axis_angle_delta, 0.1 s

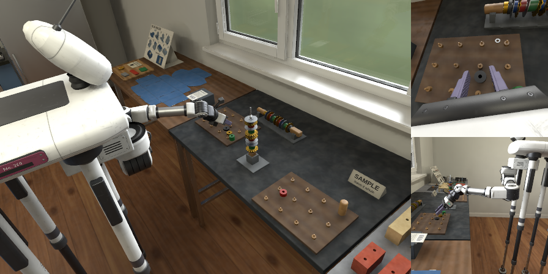R 767 290 66, 66 24 -71, 34 -94 0, 44. Base. Camera 167 -838 902, 31 75 -58, 88 -47 -13

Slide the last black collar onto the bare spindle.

position: 0.2 0.4 -0.2; rotation: 0.51 -0.83 0.24 0.2
base: 0.0 0.0 0.0
